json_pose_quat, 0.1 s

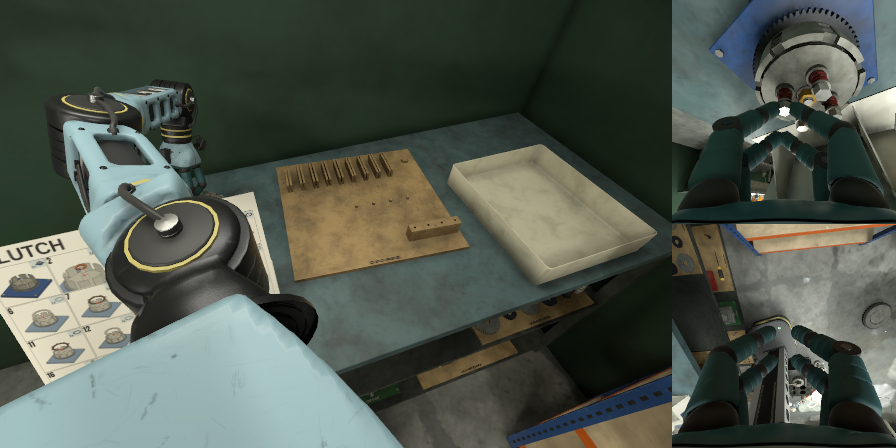R 434 -258 274, 0 0 -100, -30 -95 0, 15, tips 19 -16 131, 19 15 131, -19 16 131, -19 -16 131. L 67 717 120, -30 -26 -92, 66 -75 -1, 6, tips 19 12 130, 19 -11 131, -19 -8 129, -19 2 128. Base. Head 58 49. Camera 93 68 640, 34 56 -75, 85 -52 0
{"right": {"position": [0.434, -0.258, 0.274], "rotation": [0.001, 0.989, -0.150, 0.002], "gripper": 0.015, "thumb": [0.019, -0.016, 0.131], "index": [0.019, 0.015, 0.131], "middle": [-0.019, 0.016, 0.131], "ring": [-0.019, -0.016, 0.131]}, "left": {"position": [0.067, 0.717, 0.120], "rotation": [0.068, 0.916, 0.348, -0.188], "gripper": 0.006, "thumb": [0.019, 0.012, 0.130], "index": [0.019, -0.011, 0.131], "middle": [-0.019, -0.008, 0.129], "ring": [-0.019, 0.002, 0.128]}, "base": [0.000, 0.000, 0.000], "head": [1.020, 0.850]}

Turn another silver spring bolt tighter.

{"right": {"thumb": [0.019, -0.016, 0.130], "ring": [-0.019, -0.015, 0.130]}, "left": {"position": [0.065, 0.719, 0.120], "rotation": [0.057, 0.941, 0.275, -0.191], "gripper": 0.000, "thumb": [0.019, -0.003, 0.123], "index": [0.019, 0.017, 0.114], "middle": [-0.019, 0.013, 0.117], "ring": [-0.019, -0.018, 0.115]}, "head": [1.019, 0.850]}
